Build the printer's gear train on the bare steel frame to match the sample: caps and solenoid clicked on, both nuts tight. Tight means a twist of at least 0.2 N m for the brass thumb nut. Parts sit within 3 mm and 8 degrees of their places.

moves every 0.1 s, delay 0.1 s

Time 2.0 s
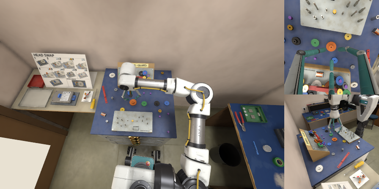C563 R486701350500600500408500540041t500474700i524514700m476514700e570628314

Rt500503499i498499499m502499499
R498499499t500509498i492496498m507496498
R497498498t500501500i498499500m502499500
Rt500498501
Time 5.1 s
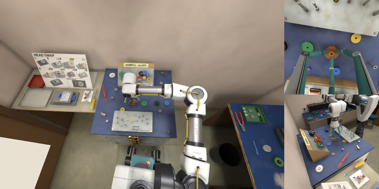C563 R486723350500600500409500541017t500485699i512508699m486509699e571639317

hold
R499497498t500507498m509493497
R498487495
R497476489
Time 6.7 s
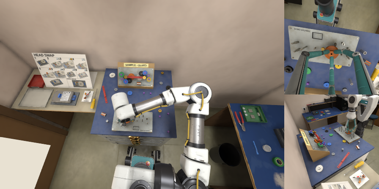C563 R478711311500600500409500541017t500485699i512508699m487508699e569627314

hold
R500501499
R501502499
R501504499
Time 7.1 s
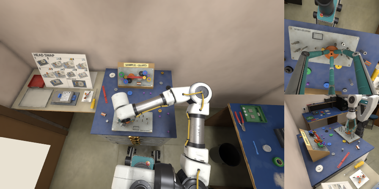C563 R478711311500600500409500541017t500485699i512508699m487508699e569627314

R500504499
R499505499
R498506499
R499509499e499503501
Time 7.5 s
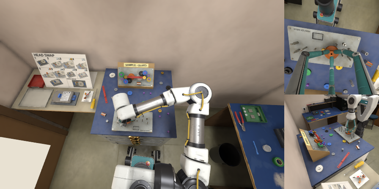C563 R479713311500600500409500541017t500485699i512508699m487508699e569629315

R499511499
R499509499
R499505499
R499502499
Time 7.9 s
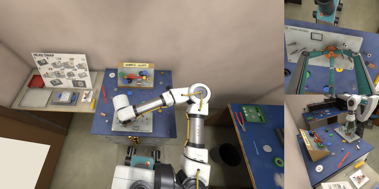C563 R478716311500600500409500541017t500485699i512508699m487508699e569629315

hold
R499500499i491492497
hold
hold
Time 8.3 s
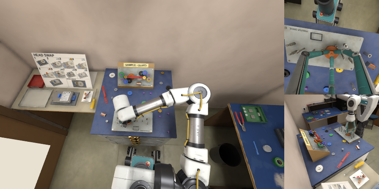C563 R478717311500600500409500541017t500485699i513507699m487508699e569629315

Rt500505499i495496498m505496498
Rt500501500i500500499m499500500
Rt500499500i501501500
Rt500498500i501501500m499501500
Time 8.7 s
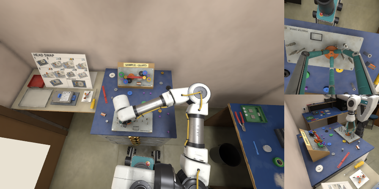C563 R478717311500600500409500541020t500484699i514508699m485509699e569629315

Rt500498500i502501500m498501500
Rt500497500i502501500m498501500
Rt500497500i503502500m497501500
Rt500497500i503502500
Rt500498500
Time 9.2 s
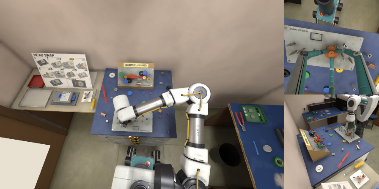C563 R478717311500600500409500541028t500479699i517511699m482511699e569629315

Ri502501500m499500500
R500493500t500499500
R503483503
R514478512
R529482526
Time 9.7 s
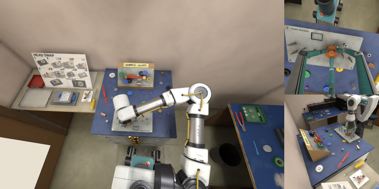C563 R479713311500600500409500541030t500478699i519511699m482511699e571627314

R542491537
R549497543e544508490
R551501544e543508488
R550502544e540508487
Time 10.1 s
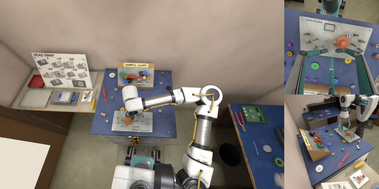C563 R494711325499600500409500541030t500478699i519511699m482511699e586630310

R550503544
R550503545
R550503545
R550502545
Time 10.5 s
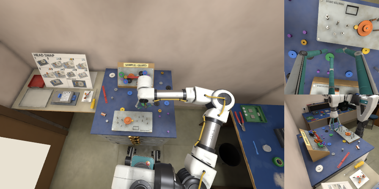C563 R512712341499600500409500541030t500478699i519511699m482511699e598634306

R550502544e521508490
R551502544e518508491
R550502544e514507493
R550502545e511509495
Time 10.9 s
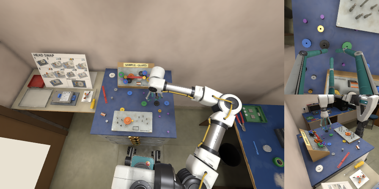C563 R530713357499600499409500541030t500478699i519511699m482511699e605636302

R550503544e507510498
R551503545e504508499
R549505542
R545509539
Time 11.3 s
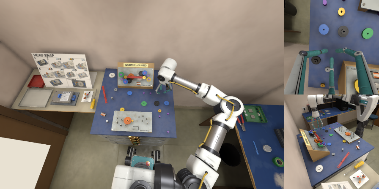C563 R548715373499600499409500541030t500478699i519511699m482511699e606639302

R535516531
R521520519
R508518507
R501510500
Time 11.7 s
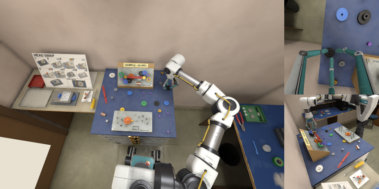C563 R560721383499600499409500541030t500478699i519511699m482511699e605644303

R499503499501500499500
hold
hold
hold
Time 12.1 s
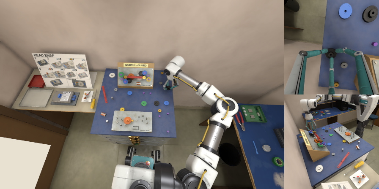C563 R560723384500600500409500540030t500478699i519511699m482511699e606645304

R499499501t500505500i497498500m504498500
R499498503
Rt500505500i497498500m504498500
Rt500505500i497498500m504498500
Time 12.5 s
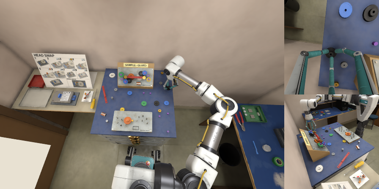C563 R560723385500600500409500540022t500483699i516510699m485509699e605645304

Rt500505500i497498500m504498500
Rt500501500i497498500m500499500
R499499499t500499500i497498501m499499500
Ri497498501
Ri496498500
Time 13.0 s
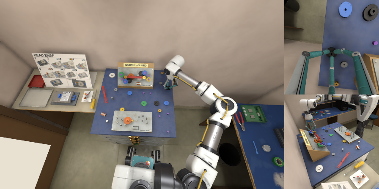C563 R560723385500600500409500540018t500485700i512507700m486508700e605645304

Ri495497500
Rt500502499i497498499m503499499
R499497499t500507498i493496497m508496497
R496487496500499500500i492496496m510495496
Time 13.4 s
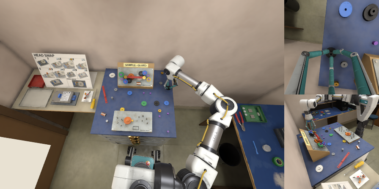C563 R560723385500600500409500540016t500485700i509506700m485508700e605645304

R492476492t500508498i491495496m510494497
R479472481i490495496m511493496e502484496
R467475469500499500500
R457483460
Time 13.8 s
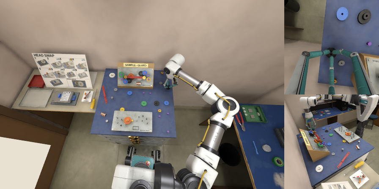C563 R556716381500600500408500540013t500486699i509505699m486508699e606640302

R454488456
R453493456499499500500
R452494456t500507497e496493501
R452494456499498500500i490496496m510493496e492490503
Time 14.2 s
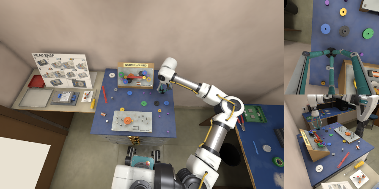C563 R540712366500600500408500539013t500486699i509505699m486508699e606637302

R452494455
R453494455t500506498
R453494456500499500500
R452494455
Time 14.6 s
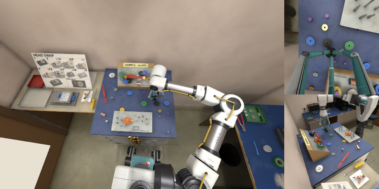C563 R524709350501600500407500537013t500486699i508505699m486508699e601633303

R452495456500499501500e480490508
R452494456499499501500
R453495456499498501500
R453495455
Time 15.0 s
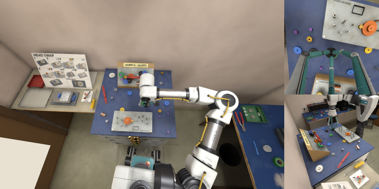C563 R507708335500600501407500536013t500486699i508505699m486508699e592629307

R453495456
R452494455500499500500
R452494455e459488509
R452495455499498500500e458489508
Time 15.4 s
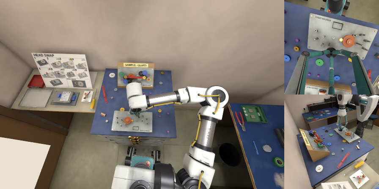C563 R491707319500600501406500535013t500486699i508505699m486508699e579625311

R455498458e458490506
R463504465i491497497m511493496
R473508474
R485507485
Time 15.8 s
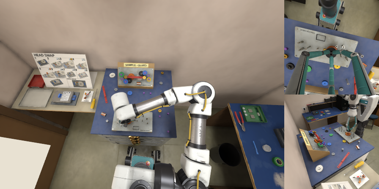C563 R477707306501600500406501533013t500486699i508505699m486508699e566623314

R493504493
hold
hold
hold
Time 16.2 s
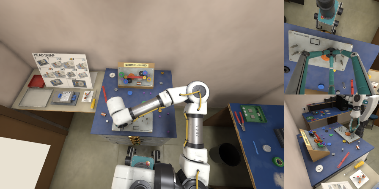C563 R474709304500600500406500533013t500486699i508505699m486508699e564623314

R499500499
R499502498
R500503498
R499504498
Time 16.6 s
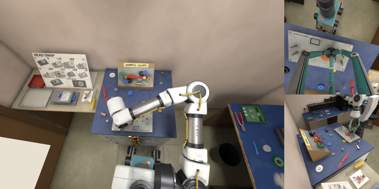C563 R474710303500600499406500533013t500486699i508505699m486508699e564624314

R499505499
R499506499
R499509499
R499511499
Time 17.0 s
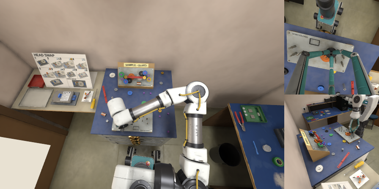C563 R475712303500600500406500533013t500487699i508505699m486508699e564625314

R499510499
R499506499
hold
hold
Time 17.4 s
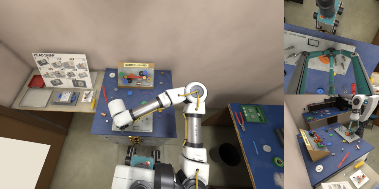C563 R474715303500600500406500533013t500487699i508506699m486508699e564627315

Rt500506499i490497497m512493496
hold
hold
Rt500504499i493497498m509495497
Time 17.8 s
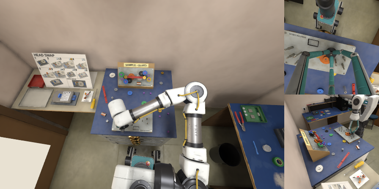C563 R474715303500600500406500533013t500486699i508506699m486508699e564627315

Rt500501499i498499499m503498499
Rt500499500i501500500m499500500
Rt500499500i501501500m499500500
Rt500498500i501501500m498501500
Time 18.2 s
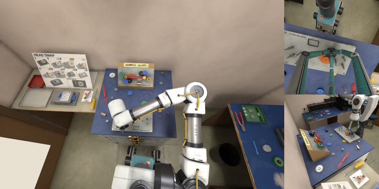C563 R475715303500600500406500533016t500485699i510506700m485509700e564627315

Rt500497500i502501500m498501500
Rt500495500i505503500m496502500
Rt500497500i507504500m498501500
Rt500498500
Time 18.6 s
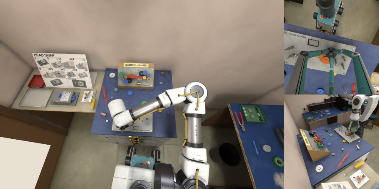C563 R475715303500600500406500533026t500480699i514509700m481510700e564627315

Ri503501500m501500500
R499498499
R498489499501499500500
R494479500
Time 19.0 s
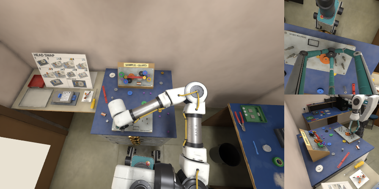C563 R475714303500600500406500533027t500480699i517510700m482510700e564626315

R481474503
R465477506
R452490509
R445502509500499500500e450504501
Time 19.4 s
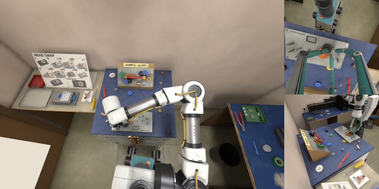C563 R465706306500600500405500532027t500480699i517510700m482510700e555623314

R443513509e446510500
R445518510500499500500e448515499
R453523509500499500500e455519499
R463526507e466519499
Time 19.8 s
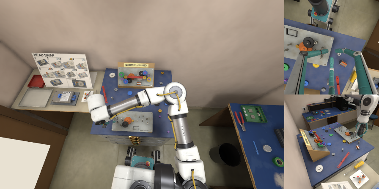C563 R446712308501600499405501531027t500480699i517510700m482510700e537627314

R478527503501499501500e479517501
R489523500e491513502
R497515499e498507502
R500506499
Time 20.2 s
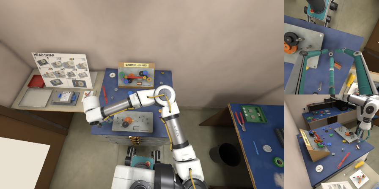C563 R441720310501600500405501530027t500480699i517510700m482510700e531632314

hold
hold
hold
hold
R501499499
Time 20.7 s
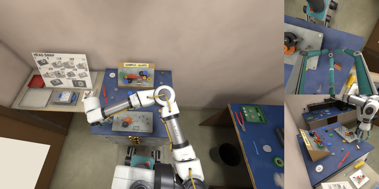C563 R441721310500600500405500530027t500480699i517510700m482510700e531632314

hold
hold
hold
R500499500t500502500i497498500m503498500
R500499501t500505500i495497500m505497500
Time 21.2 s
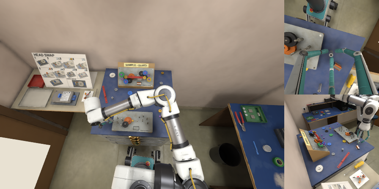C563 R441721310500600500405500530027t500480699i517510700m482510700e531632314

hold
Rt500504500i495497500m505497500
Rt500504500i495497500m505497500
Rt500504500i495497500m505497500
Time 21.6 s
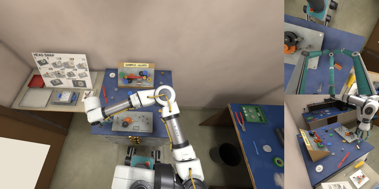C563 R441721310500600500405500530014t500486699i511507700m488507700e531632314

Rt500505500i495497500m501499500
Rt500503499i495497498m505497498
Rt500507497i490494495m510494495
Rt500509496i487493494m514492494
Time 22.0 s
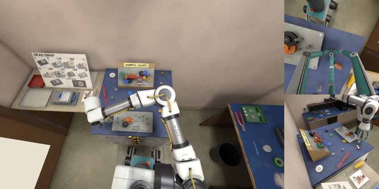C563 R441721310500600500405500530011t500487700i509505700m490506700e531632314

Rt500507498i490495496m511494496
R500497499m510494496
R503486499500499500500t500507498i491494496
R509473499500497500500t500508497
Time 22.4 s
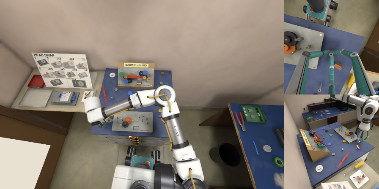C563 R441720310500600500405500530009t500487699i508505700m491506699e532632314

R525464500500496500500m510493496
R541461501500495500500i490493496
R554464502500494500500i489493495e555480501
R558470502500493500500t500508497
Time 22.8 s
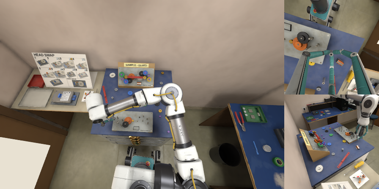C563 R451709311500600500403500525009t500488699i509505700m491506699e546625314

R550481501500494499500t500510497i488493495m512491495
R538493500499495499500
R521499500499497499500i487492494m513491494
hold
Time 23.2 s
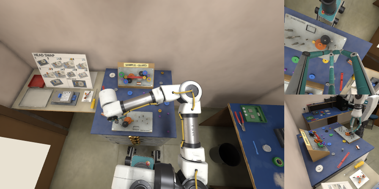C563 R467703312499600500402499519009t500488699i508505699m491505699e559624314

Rt500511496
Ri488492495
hold
hold
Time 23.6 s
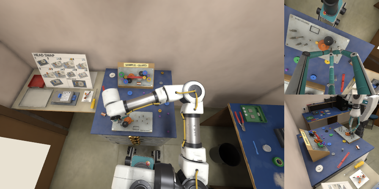C563 R468703312500600500402500518009t500488699i508505699m491505699e560624314

hold
hold
R498500499
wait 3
R499500499
R499501500i488491495m512490495
R499503500
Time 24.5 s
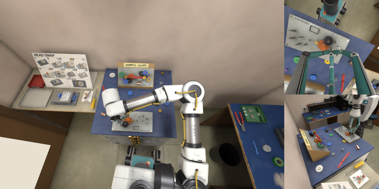C563 R468704312500600500402500518009t500488699i508505699m491505699e560624314

R499504500
R499504499
R499504499
hold
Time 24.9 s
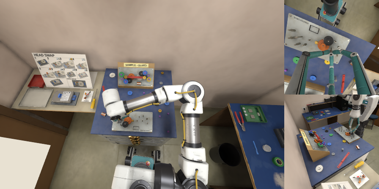C563 R468705312500600500402500518009t500487699i508505699m491505699e560625315

hold
hold
hold
R499503499t500516494i482487491m519487491
R499506499t500520492i477484488m523484488
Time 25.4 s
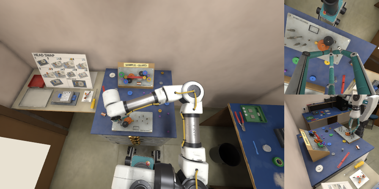C563 R468706312500600500402500518009t500487699i508505699m491505699e560625315

R499510499
R498512499
R498515499
R499517499
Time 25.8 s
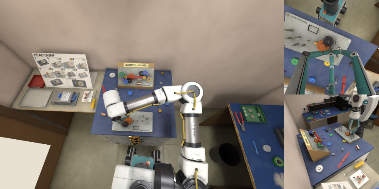C563 R468709312500600500402500518008t500488698i508504699m492505699e559628316

R499515499
R499513499
R499509499
R499505499
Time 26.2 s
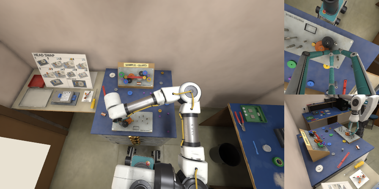C563 R468715312500600500402500518008t500488698i508504699m492505699e559630316

R499502499
hold
Rm522483488
hold
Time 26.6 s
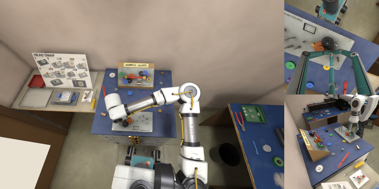C563 R468716312500600500402500518008t500488698i508504699m492505699e559631317

hold
Rt500510497i488492495m511491495
Rt500501500i500500501m501500500
Rt500499500i501500500m499501500
Rt500499500i501501500m499501500
Rt500498499i501501499m498500499
Rt500498500i502501500m498501500
Rt500498500i502501500
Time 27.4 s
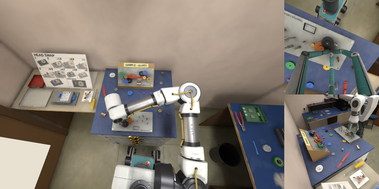C563 R468716312500600500402500518015t500484699i511506699m489507699e559631317

Ri503502500m497502500
R499494499i503502500
R499484499
R499480499i502501500m499501500
Rt500499501m499500501
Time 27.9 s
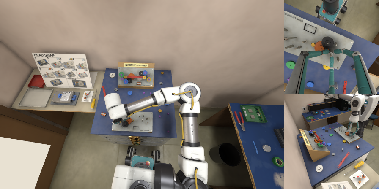C563 R468713312500600500402500518020t500483699i514508699m486508699e559629316

R499494499
hold
hold
hold
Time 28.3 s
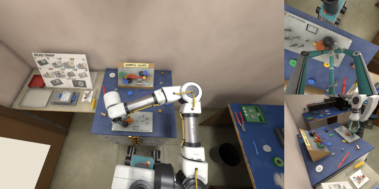C563 R468711312500600500402500518022t500482700i515509699m485509700e559628316

R504490504t500495500i505503500m495503500e506492497
R512483511t500492500i507504500m493504500e515491496
R526483523
R539492533500499500500
R547500541
